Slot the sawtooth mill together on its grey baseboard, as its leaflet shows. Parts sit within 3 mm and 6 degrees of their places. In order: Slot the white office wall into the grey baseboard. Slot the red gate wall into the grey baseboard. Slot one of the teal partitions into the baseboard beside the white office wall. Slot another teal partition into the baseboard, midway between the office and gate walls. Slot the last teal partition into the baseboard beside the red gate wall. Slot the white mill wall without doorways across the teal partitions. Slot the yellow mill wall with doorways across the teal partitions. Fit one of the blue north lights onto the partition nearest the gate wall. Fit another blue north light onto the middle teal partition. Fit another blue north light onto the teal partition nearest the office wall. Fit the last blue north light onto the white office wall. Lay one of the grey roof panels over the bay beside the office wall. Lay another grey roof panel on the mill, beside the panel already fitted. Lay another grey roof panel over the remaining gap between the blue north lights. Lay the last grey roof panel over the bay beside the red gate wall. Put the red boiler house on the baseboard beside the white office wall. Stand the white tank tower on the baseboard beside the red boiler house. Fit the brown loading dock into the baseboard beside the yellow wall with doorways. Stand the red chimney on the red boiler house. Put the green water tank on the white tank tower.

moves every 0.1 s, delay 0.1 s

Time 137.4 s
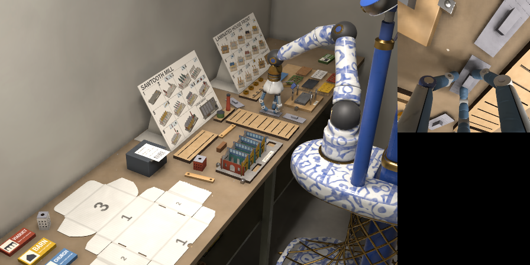C532 R581790772499600500448499415031t500481647i523513646m479512647e641685735

Rt500505500
Rt500505500i500501500
Rt500505500
Rt500505500
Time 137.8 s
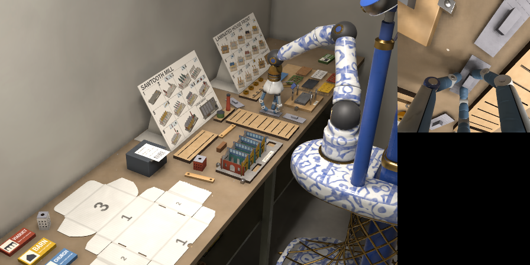C532 R581790772499600500448499415026t500487647i523513646m479512647e641685735

Rt500505500
Rt500505500
Rt500504498i496497499m505497498
Rt500507495i491494497m509494496
Rt500507495m510493496
Rt500510495i489494496m512493496
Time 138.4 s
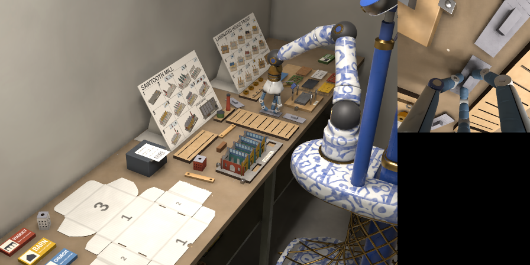C532 R581790772499600500448500415023t500491647i522513646m480512646e641685735

Rt500511495i488494496m512493495
Rt500512494i487493495m513492494
Rm514492494
hold
R500499500
R499493499501500499500
R498484497
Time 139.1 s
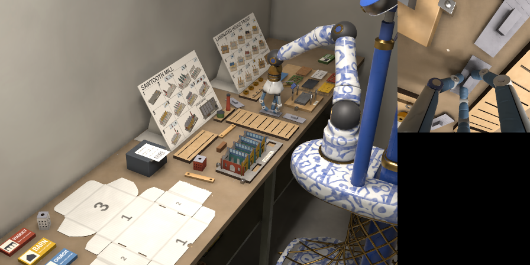C532 R581789772500600500448500415022t500491647i522512646m481511646e641685735

R495476487502500498500
R492472477504500496500e494478478
R488473465505500495500
R485478458505500496500i487492494
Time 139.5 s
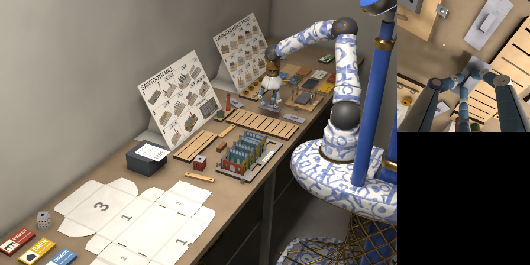C532 R578778763504600506448507415022t500491647i522512646m481511646e638675726

R483484454505500496500
R482487453505500495500
R482489452504501495500
R482491451504501495500
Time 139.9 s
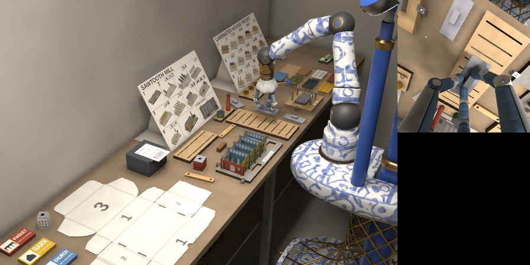C532 R571772746510599513449517416021t500491647i522512646m481511646e631668715

R482491452505500495500e481493482
R482491452505500496500
R482491452504500496500
R482491452504500495500
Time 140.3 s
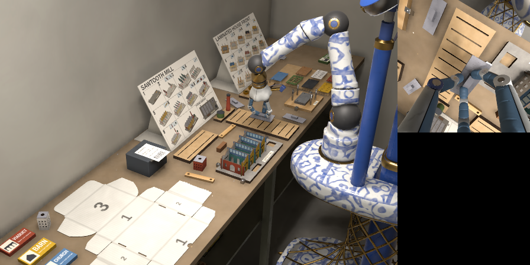C532 R564768725517596521450527418021t500491647i522512646m481511646e623664706

R482491453504500495500
R482492452505500496500
R482493453505500496500
R483495456504500496500
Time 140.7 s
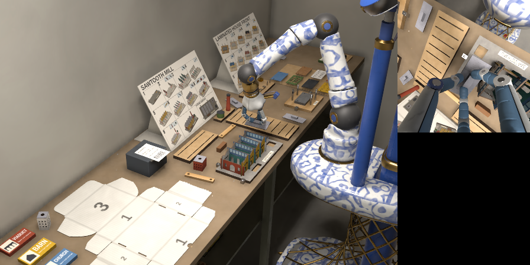C532 R556764705523593528452536420021t500491647i522512646m481511646e613664701

R486499462503500496500
R490503471503500497500
R495507485e483509503
R500510497
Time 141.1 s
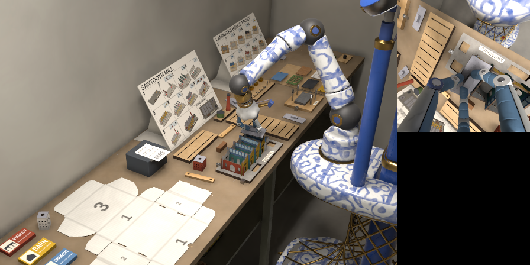C532 R551764690528590534454543422021t500491647i522512646m481511646e600668699

R502507502
hold
hold
hold
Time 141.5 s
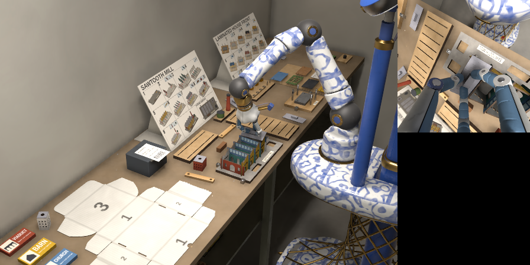C532 R552767690528590533454543422021t500491647i522512646m481511646e598670700

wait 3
R500501502501501499500m514491493
R500502503503501499500
R500504502
R500506500
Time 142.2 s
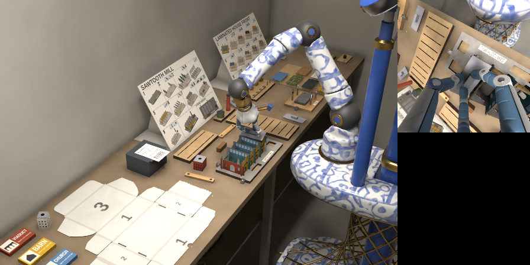C532 R551768691529589535453545424021t500491647i522512646m481511646e597670700

R500507500
R499507500
R499504500
R498502501
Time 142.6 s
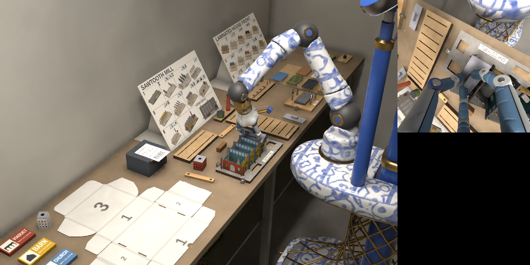C532 R551771691529589535454545424021t500491647i522512646m481511646e595672700

R499502500501499502500
R500502499502498503500
R501502499502498503500
R501503499501498502500
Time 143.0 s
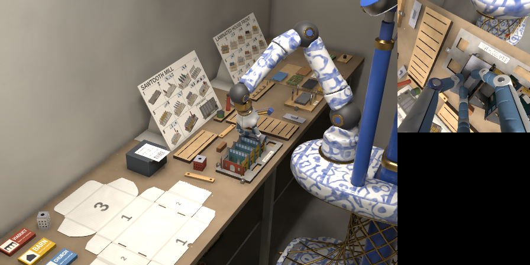C532 R551771691525589538454545424021t500491647i522511646m481510646e596671700

R500502500501499501500
R500501500
hold
hold
hold
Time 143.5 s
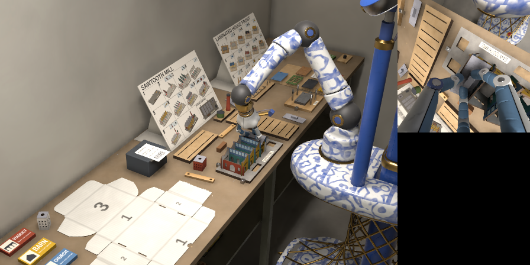C532 R551772690524589539454546424022t500491647i522511646m480510646e596671699

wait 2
Rt500506497i493496497m507496497
R500500500t500499500i499500500m501500500
R500499501i501501500m499500500
Rt500498500i501501500m499501500
R501498502t500497500i501501500m498501500
R502497502t500497500i502501500m498502500
Rt500488500i507505500m493505500
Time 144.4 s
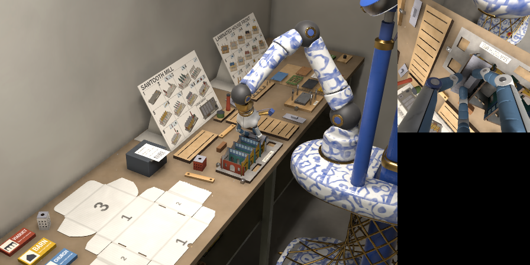C532 R551771691524589539454546424026t500488647i524513646m479511646e596671699

Rt500483500i510507500m491506500
Ri507505500m494504500
Ri502502500m498501500
R500498500t500495499i501501500m499501500
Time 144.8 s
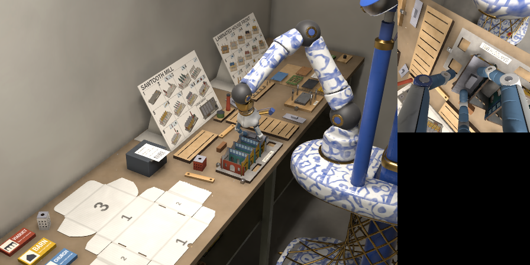C532 R552771691524589539454546424050t500472647i532518646m471516646e597670699

R500491500t500491499i505503500m494504500
R501484501t500492500i504502500m495503500
R504485505499500501500i502501500m497502500
R509491511498501502500i499499500
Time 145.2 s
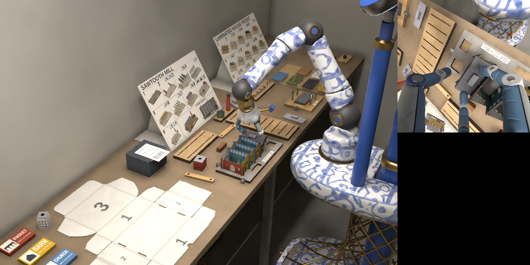C532 R552766692524589538454545424061t500464646i535520646m467519646e599669698

R518498523497501502500i497498500
R526503533495501503500e538486497
R532506540494501504500e543485491
R536508543493501505500e542485483
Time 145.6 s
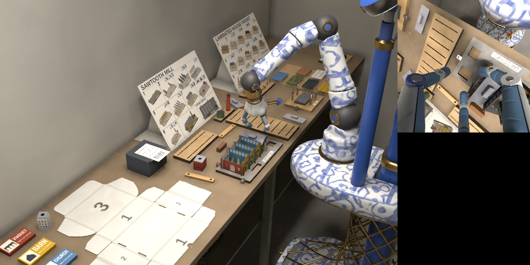C532 R560766703520592533451538422060t500463647i533519646m467519646e611663697

R536508543493501505500
R536508543493502505500
R536508544493502505500
R536508544493501504500
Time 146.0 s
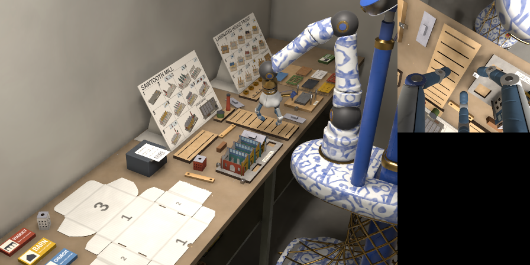C532 R576770721514597522447526419059t500463647i533519646m467519646e626658688

R536508544493501504500
R535508544494502504500e520504522
R536509544494502504500
R536510544493501505500
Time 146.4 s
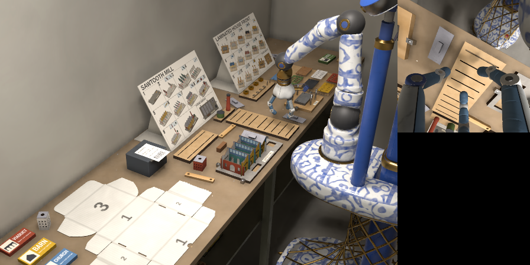C532 R590774739507599511444513418059t500463647i533519646m467519646e633658692

R532511540494501504500
R528512535495501503500
R520513525496501502500
R512512516498500502500
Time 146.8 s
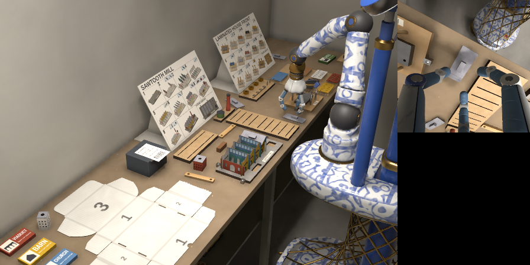C532 R604780756501600501442501419059t500463647i533519646m467519646e647666709

R505507507499500501500
R501502501500500500500
hold
hold
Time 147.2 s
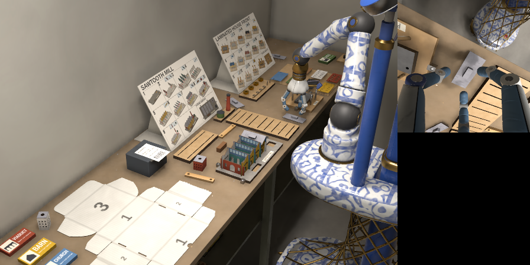C532 R606782758500600500442500419059t500463647i533519646m467519646e648667711

R500500500
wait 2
R501503501t500503500i498499500m502499500
R502508501500499500500t500505500i496498500m504498500
R501512501t500505500
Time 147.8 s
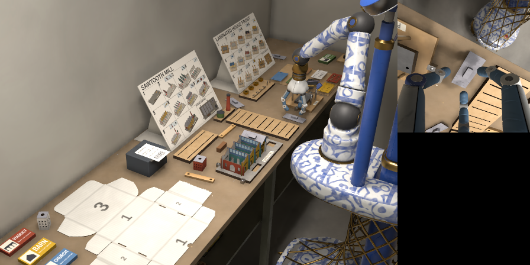C532 R606782758500600500442500419059t500463647i532518646m467519646e648667712

R500513500t500505500i496498500m504498500
R500512500t500505500i496498500m504498500
R500510500t500505500i496498500m504498500
R500507500t500505500i496498500m504498500
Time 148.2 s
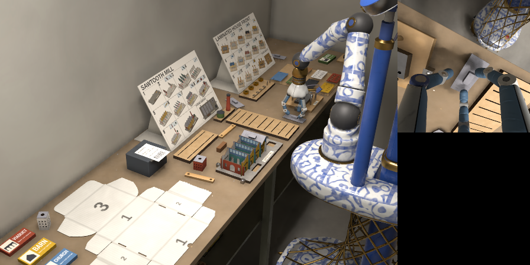C532 R606787758500600500443500418048t500470647i528516646m472517646e648669715

R500504500t500505500i496498500m504498500
R500502500t500505500i496498500m503498500
Rt500505500i496498500m503498500
Rt500505500i496498500m503498500
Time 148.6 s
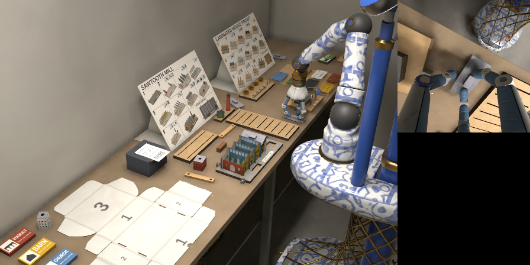C532 R606789758500600500443500418037t500476647i524514646m476514646e648670717

Rt500505500i501500500m503498500
Rt500505500m503498500
Rt500505500m504498500
Rt500505500
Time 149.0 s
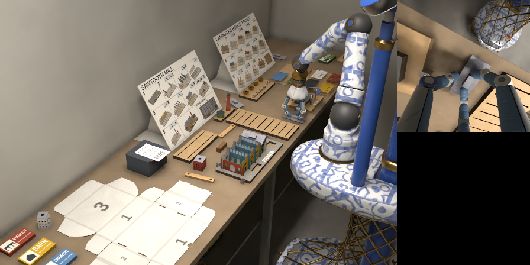C532 R606789758500600500443500418031t500482647i523513646m478513646e648670717

R501501500t500505500m499500500
Rt500505500
Rt500505500
Rt500505500
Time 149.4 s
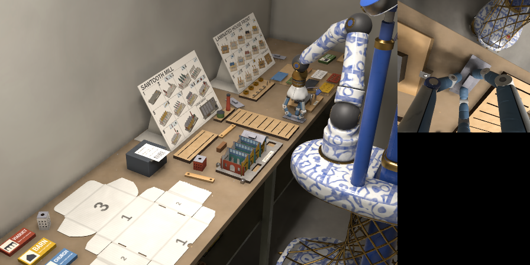C532 R606790758500600500443500418026t500488647i524513646m479512646e648670717

Rt500505500
Rt500503498i498499499m502498499
Rt500506495i492496497m508495497
Rt500509494i487493495m513492495
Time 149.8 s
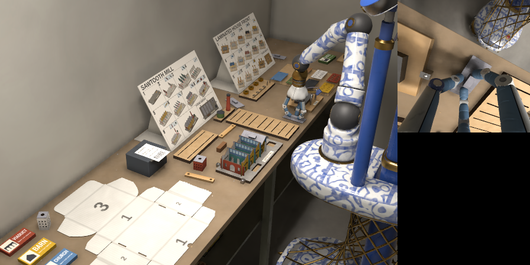C532 R606790758500600500443500418024t500492647i524514646m479513646e648670717

Rt500510494i487493495
Rt500508496m512494495
Rt500504498
hold
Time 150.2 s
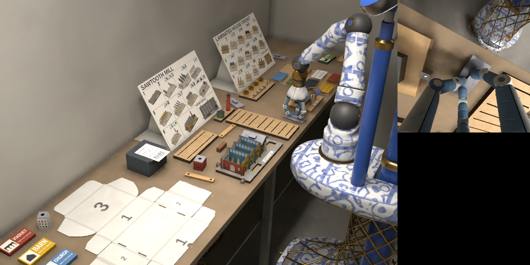C532 R606790758500600500443500418016t500497643i522511645m481508645e648670717

hold
R499492499
R498483497501500499500
R491476489503500498500
R483474479503499497500m512497495
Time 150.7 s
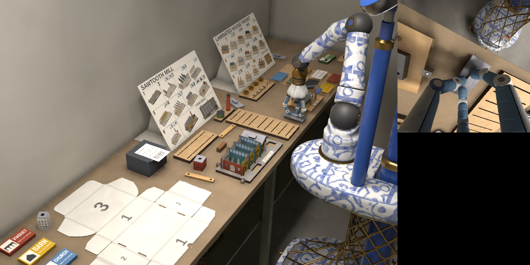C532 R606786758500600501443501418016t500497643i522510645m481508645e648669714

R476479469504499496500e480483469
R471485463504500496500
R469488460504499496500
R468489459504499496500
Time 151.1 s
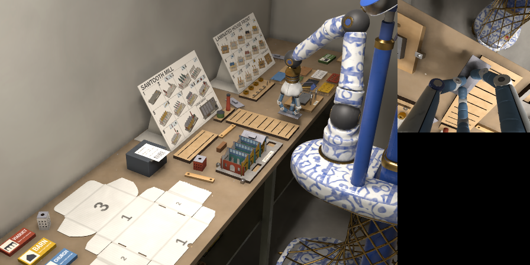C532 R596777746506600507443509418016t500497643i522510645m481509645e639661701

R469489460504499496500
R469489460503499496500
R468489460503499496500
R468489460504500497500i488496495
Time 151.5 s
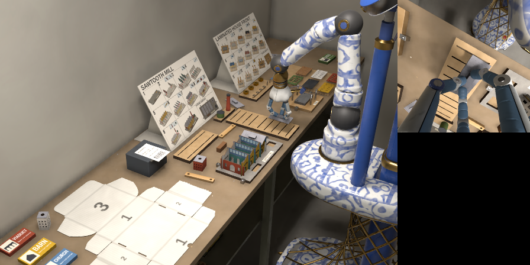C532 R583772729512598514446518418016t500497643i522510645m481509645e630658689

R468489460504500497500
R468489460503499496500
R468489460503499496500
R468489460504499496500i487497495
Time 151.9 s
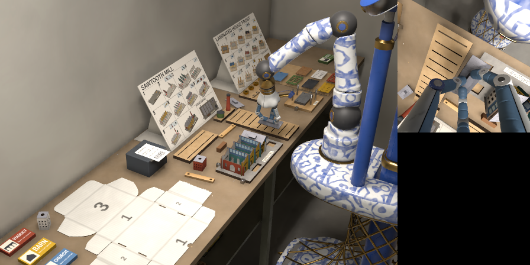C532 R570767711517596520447527419016t500497643i522510645m481509645e624659690

R468489460504499496500
R468490461503499496500
R468493460503499496500t500503498
R469497461504499496500m513497495
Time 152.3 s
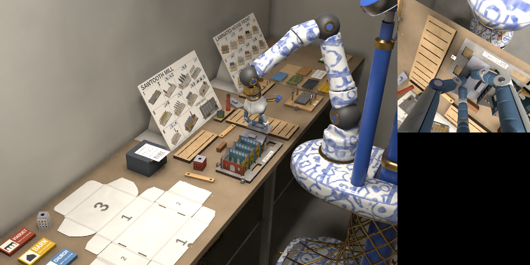C532 R555762692524593527451536421016t500497643i521511645m481509645e605665697

R474504467504499497500
R481511475503500498500e466519500
R491513488501500499500
R499512499
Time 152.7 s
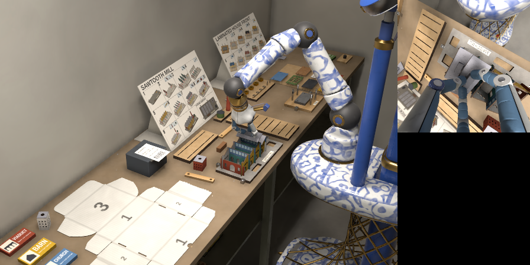C532 R545765680528590532453542423016t500497643i521511645m481509645e590673697

R502507502m513498495
R501502501
hold
hold
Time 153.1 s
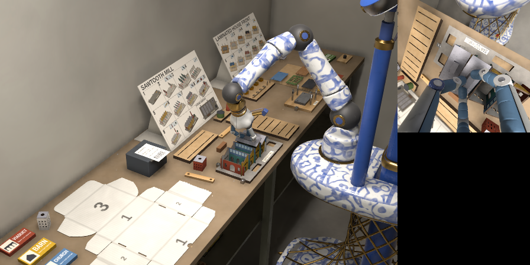C532 R545767680528590532453542422016t500497643i521511645m481509645e590674697

hold
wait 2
R500500501500498499500
R500502502500497499500
R500504502
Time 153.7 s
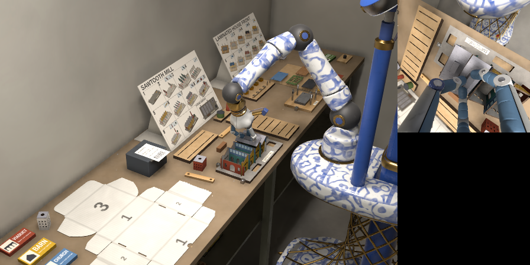C532 R545767680528590532455542421016t500497643i521511645m481509645e590674697

R500506501
R500507500
R500507500
R499504500
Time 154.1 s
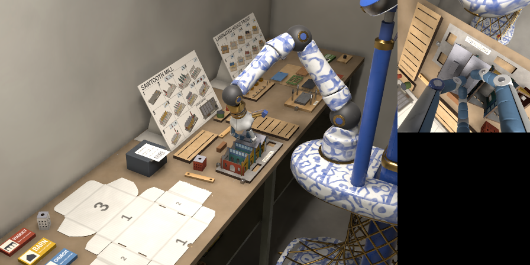C532 R545771681528590533456542421016t500497643i521511645m481509645e589675698

R498502500
R499502500501499502500
R500502500502498503500
R501502499502498503500
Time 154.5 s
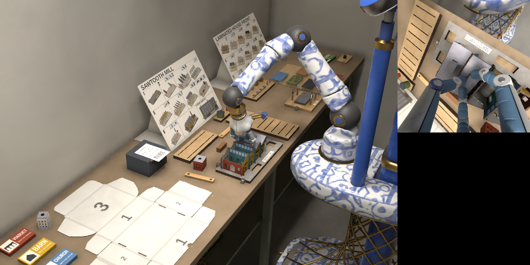C532 R545772681526590534456542421016t500497643i522511645m481509645e589674697

R501503499501498502500
R500502499m513498495
Rt500503499
Ri487497495
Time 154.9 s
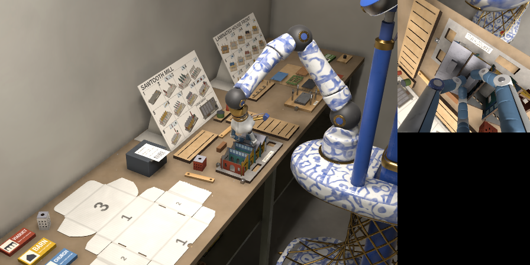C532 R545772680523591536456542421016t500497644i522511645m481508645e589674697

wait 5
R500500500t500501499i493499498m507499498
Rt500499500i499500500m501500500
R500499500i501500500m499500500
R501499501t500498500i501501500m499501500
R501498502t500498500i502501500m498502500
R502497502t500497500i502502500m498502500
Rt500485501i508505500m492506500
